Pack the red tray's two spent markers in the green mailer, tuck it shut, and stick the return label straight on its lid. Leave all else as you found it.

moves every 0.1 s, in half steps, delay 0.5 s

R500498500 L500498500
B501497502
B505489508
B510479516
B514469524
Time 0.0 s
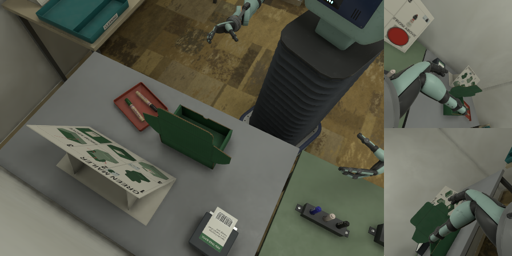C563 R529693444501486401400498499081t513490603i518589604m503590605e597686542 L606669318412493547546462580081t513510603i518411604m503411605e699694368

B518459531
B522452536
B525447540
B527444542
R499498497 B528442544
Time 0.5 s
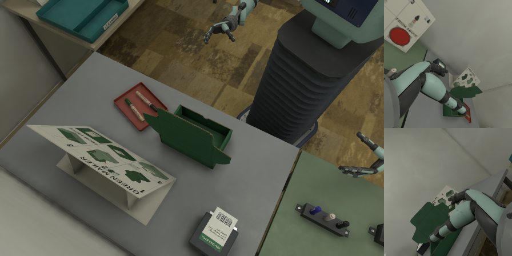C563 R522693443506486401400497494081t513490603i518589604m503590605e584686545 L605670320410492543543462582081t513510603i518411604m503411605e694694375

B527443544
B525446541
B523451537
L504498500 B520457532
B516465526
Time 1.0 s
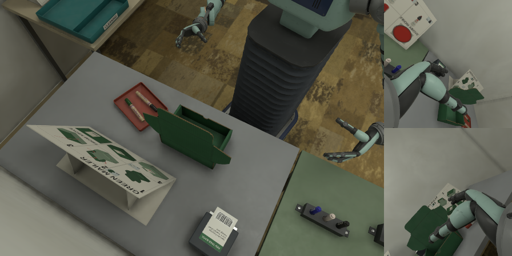C563 R494693439521486403402498479081t513490603i518589604m503590605e540686548 L595669330405493529529462588081t513510603i518411604m503411605e675694398

B511475519
B507486511
hold
hold
hold
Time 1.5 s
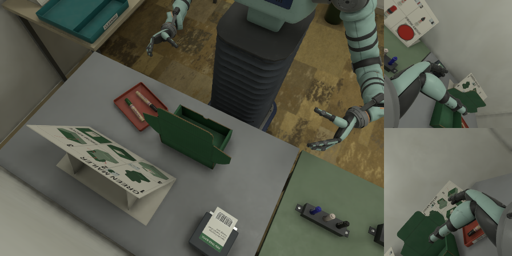C563 R469693432534486407406498466081t513490603i518589604m503590605e502686546 L584669337401493516517462591081t513510603i518411604m503411605e656694415

hold
hold
hold
hold
hold
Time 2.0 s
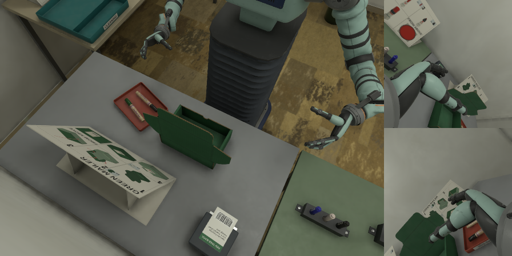C563 R468693430536486408407498464081t513490603i518589604m503590605e496686545 L584670338401492514516462591081t513510603i518411604m503411605e653694418

hold
R501498498502500501500
R498498490505498503500
R495498479513496506500
R493498470521494508500
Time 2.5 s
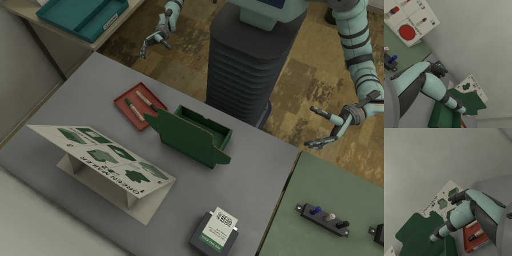C563 R467693430536486408407498464081t513490603i518589604m503590605e496686545 L583669338401493514516462591081t513510603i518411604m503411605e653694417

R493500461528492511500
R493498454534492517500
R493496456539490521500e454506466
R494492462544488524500e447502463
R495490469547486527500e444500459
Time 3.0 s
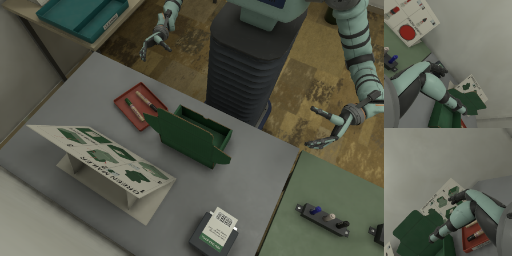C563 R466693425539496408408498461081t513490603i518589604m503590605e493687543 L583669338401493514516462591081t513510603i518411604m503411605e653694417

R493488479548486533500e443498457
R489484490549488537500e442492456
R486480502548488539500e443488457
R482478509545490540500e448486456
R479474516540492540500e453484459
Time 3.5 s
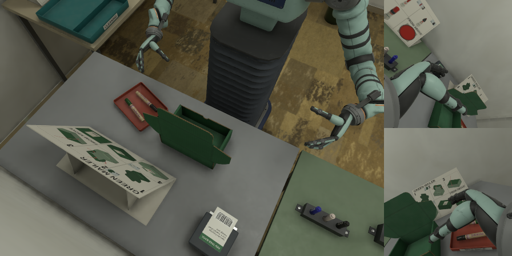C563 R465694414545538419413496450081t513490603i518589604m503590605e479688533 L583669338401493514516462591081t513510603i518411604m503411605e653694418

R479472521537492538500e460484464
R479472521531494533500e467486468
R481474520523496527500e474486476
R486480515517498520500e479490483
R491488509510500512500e488494488
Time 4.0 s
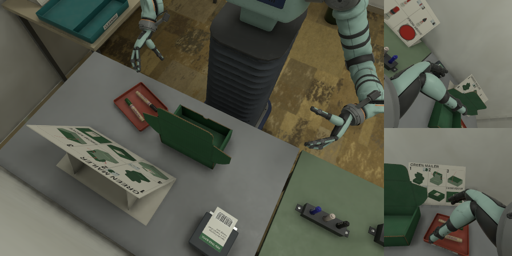C563 R460691416529581449422490439081t513490603i518589604m503590605e465686522 L583669338401493514516462591081t513510603i518411604m503411605e653694417

R497494505504500504500e496498496
R501496503
hold
hold
hold
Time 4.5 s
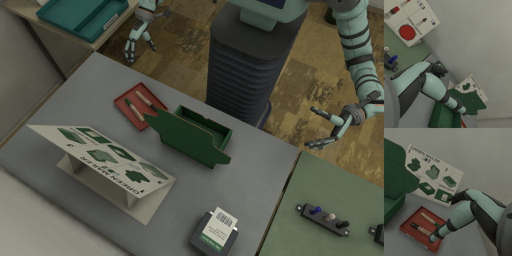C563 R455686420511594467427485434081t513490603i518589604m503590605e459683516 L583670338401493514516462591081t513510603i518411604m503411605e653694417

hold
R501496503
hold
R501496503
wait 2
R500506500t500502501i500498501m500497500 L480500504494504490500t500498501i500502501m500503500
R498516499t500508501i500492501m500492500 L461504507487508480500t500492501i500508501m500508500
R495524497t500511501i500489501m500488500 L454506507484512474500t500489501i500511501m500512500
R494530495t500512500i500488500m500488500 L454506507482512473500t500488500i500512500m500512500
R494536495t500512500i500489500m500488500 L458508508482510473500t500488500i500511500m500512500
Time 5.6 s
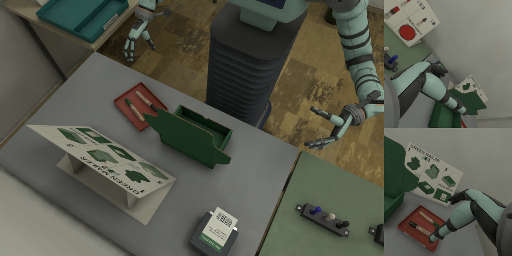C563 R455685421511594468427485433081t513490603i518589604m503590605e458682516 L583669338401493514516462591081t513510603i518411604m503411605e653694417

R493542496t500512500i500489500m500488500 L462510510482510473500t500488500i500511500m500512500e489496472
R491544496t500513500i500488500m500488500 L466510510479512474500t500487500i500512500m500512500
R492544494t500506500i500497500m500499500 L469510509479512474500t500487500i500511500m500512500
R494544495t501519497i500489499m500495499 L473512509479510474500t500495500i500502500m500501500
R492544494t500502500i500497500m500496500 L476514508478510476500t501482496i500511498m500506498
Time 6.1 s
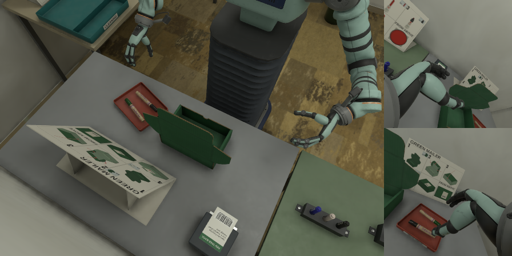C563 R454693419511594468427486433059t513503604i518575605m504575605e462685517 L571673339404518523517472595059t513497604i518425605m503425605e652692409

R492544494t500508499i500492499m500494499 L478514509478510476500t500499500i500503500m500503500
R494544495t499495501i500501500m500498500 L482514509477510475500t500493499i500507499m500504500
R496544494 L487512509477510475500t502482494i499514496m500509498e492496485
R497542492 L489512508478510476500t500499500i500502500m500501500e491498487
R498542490i500502500 L492516507478510476500t499507501i500495501
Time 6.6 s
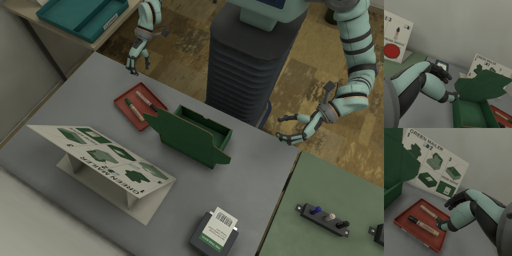C563 R451707417511594468427486433029t513521603i518561605m504565605e467689519 L563678341414545526522487597032t513481604i518438605m503436605e650690402

R501540489 L494516504476512477500
R503534490 L496514503476512477500
R502528492 L500514504478510478500
R503518495499500502500 L503512504478510480500
R504512497 L505510503482508482500
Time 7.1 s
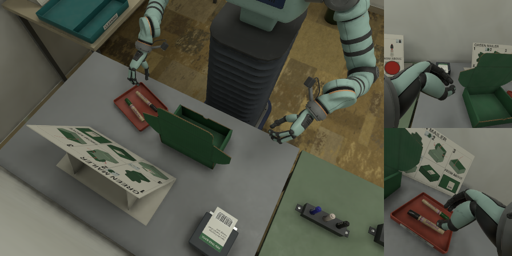C563 R450720414511594468427486433033t512517604i518562605m504563605e471692518 L560684343430569521530501595015t513472603i517446604m503443604e648689398

L504504502489504490500
hold
R500498500
hold
hold
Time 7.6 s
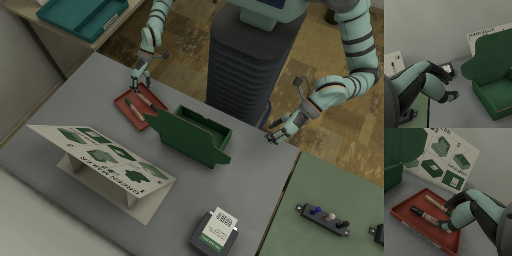C563 R450727412510594467427485433034t512517604i518563605m504563605e474694515 L560689343447584511541514590027t512480604i518441605m503441605e648687397

hold
L503496504
L502494505
hold
hold
hold
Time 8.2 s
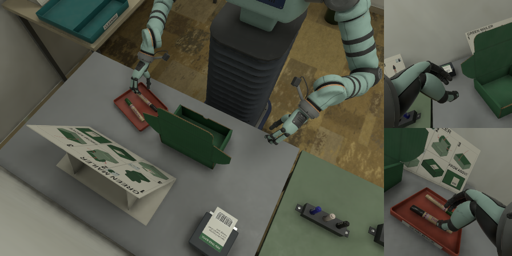C563 R450728412510594467427485433034t512517604i518563605m504563605e474694515 L560689343448585510541515590027t512481604i518441605m503441605e648687397

R504524496t500505500i500496500m500496500
R508548488
R508550484t500505500i500496500m500496500
R508542484t500504500i500496500m500496500
R505528489t500504500i500496500m500496500
R502518496t500504500i500496500m500496500
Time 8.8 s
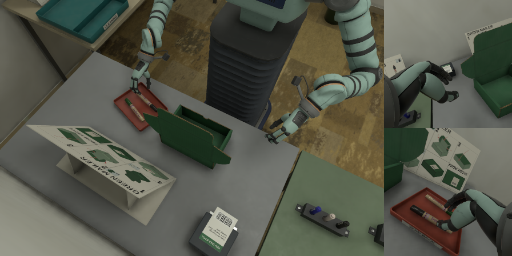C563 R450729411510594467427485433034t512517604i518563605m504563605e475695515 L560689343448585510541515590027t512481604i518441605m503441605e649687397

R502508501t500504500i500496500m500496500
R501502503t500504500i500496500m500496500
Rt500504500i500496500m500496500
Rt500504500i500496500m500496500
Rt499500500i500499500m499500500
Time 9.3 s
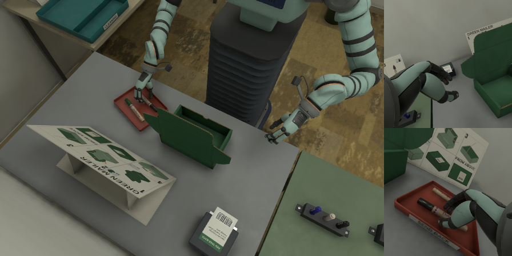C563 R452741408510594467427485433020t513523604i518556605m504556605e478698510 L560689343448585510541515590027t512481604i518441605m503441605e649687397

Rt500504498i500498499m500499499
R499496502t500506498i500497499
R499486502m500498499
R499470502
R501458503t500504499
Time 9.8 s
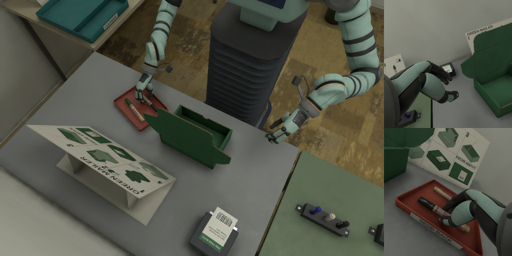C563 R452741408510594467427485433012t513527605i518552606m504552606e478698510 L560689344448585510541515590027t512481604i518441605m503441605e649687397

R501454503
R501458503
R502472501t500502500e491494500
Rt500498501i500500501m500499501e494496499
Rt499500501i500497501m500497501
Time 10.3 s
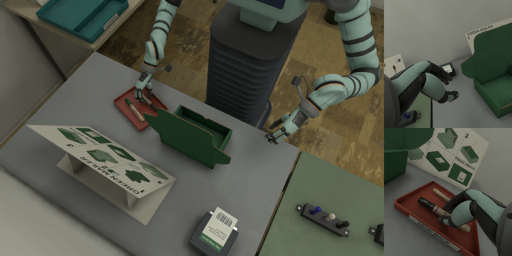C563 R452737408510594467427485433012t513528604i518552605m503553605e477697511 L560689343448585510541515590027t512481604i518441605m503441605e649687397

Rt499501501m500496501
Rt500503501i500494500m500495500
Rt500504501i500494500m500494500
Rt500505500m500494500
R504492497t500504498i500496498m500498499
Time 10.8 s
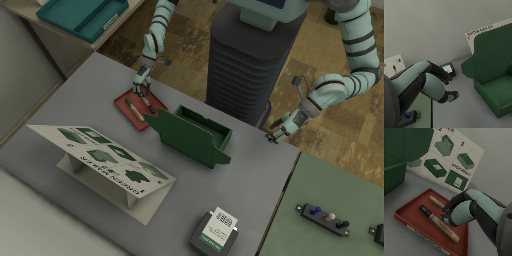C563 R452730408510594467427485433006t513531604i518549605m503551605e476696511 L560689343448585510541515590027t512481604i518441605m503441605e649687397

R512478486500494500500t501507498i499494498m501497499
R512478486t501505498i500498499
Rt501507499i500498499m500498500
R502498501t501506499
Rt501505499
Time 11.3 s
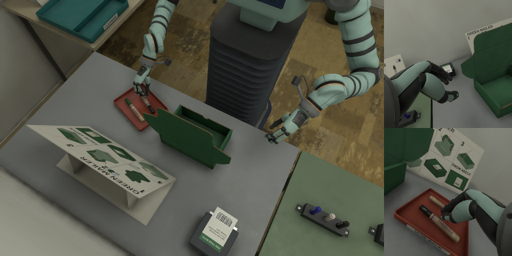C563 R452730408510594467427485433000t512534605i518543606m503543606e476697511 L560689343448585510541515590027t512481604i518441605m503441605e649687397

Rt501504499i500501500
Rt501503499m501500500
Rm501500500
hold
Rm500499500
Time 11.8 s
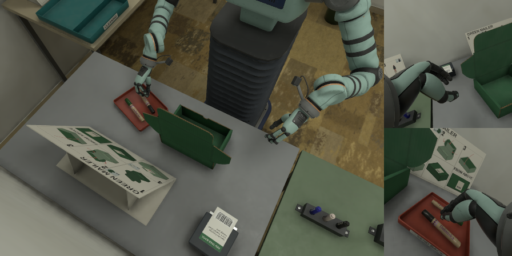C563 R454728405511594468429485431000t512534605i518541605m503542605e475696509 L560689343448585510541515590027t512481604i518441605m503441605e649687397

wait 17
Ri500501500
hold
hold
hold
hold
R499502506500506500500t500501499i501503501m500502500
R497506510500510500500t500492500i501512502m499510500
R496510512500512500500t500484500i501519501m500515501
R495512511500514500500t500483500i500519501m500517500
R495512511500516500500i500515499m500512499
R496510512500516500500t501494499i499507498m500507499
R496510513500514500500
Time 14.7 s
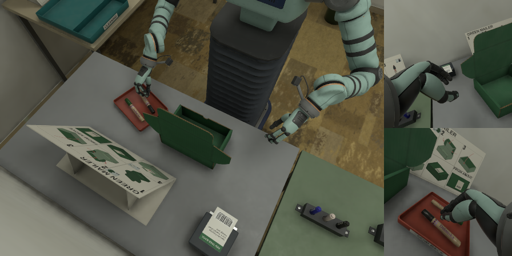C563 R453728406510594467427485434000t512534605i518542605m504542606e476697509 L560689343448585510541515590027t512481604i518441605m503441605e649687397

R496510512499512502500t501500500i499499499
R497510510499512502500
R496508509500510500500
hold
hold
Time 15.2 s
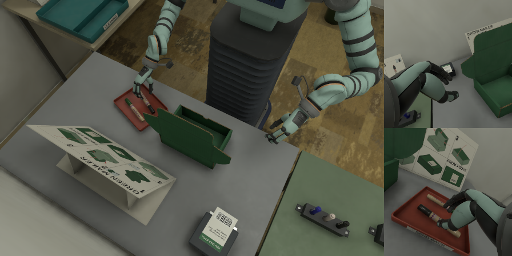C563 R452732409506594466418485444032t512517605i518562606m504561605e483700510 L560689343448585510541515590027t512481604i518441605m503441605e649687397

hold
R503516495t500506500i500495500m500495500
R504532488500502500500
R503530490t500506500i500495500m500495500
R502524496t500506500i500495500m500495500
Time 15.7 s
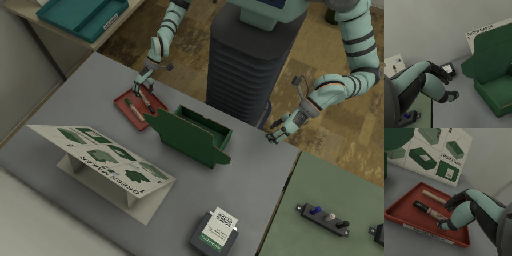C563 R451734410503594466414485451032t513517605i517561605m504561605e487702509 L560689343448585510541515590027t512481604i518441605m503441605e649687397

R502512501t500505500i500495500m500495500
Rt500505500i500495500m500495500
Rt499505500i500495500m500495500
Rt499500500i500495500m500500499
Rt499503499i500498499m500499499
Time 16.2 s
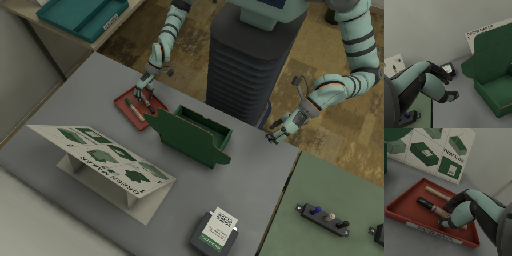C563 R451741408503594466414485452019t513524605i517556605m504556605e488703507 L560689343448585510541515590027t512481604i518441605m503441605e649687397

Rt500507497i500496498m500498498
Ri500497498m500498499
Rt500508498i500496499m500497500
Rm500497500
Rt499507499i500495499
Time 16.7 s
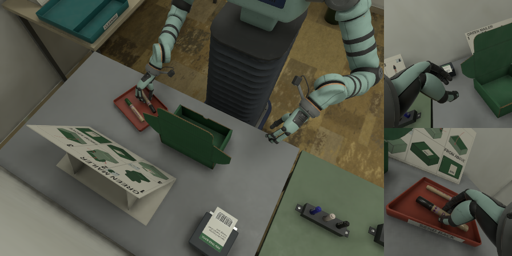C563 R451741408503594466414485451013t514527605i518551606m504553605e488703507 L560689344448585510541515590027t512481604i518441605m503441605e649687397

hold
R499496502
R499486502
R499472502t500506498i499496499
R499460502t500505498i500497499m500498499e490496502
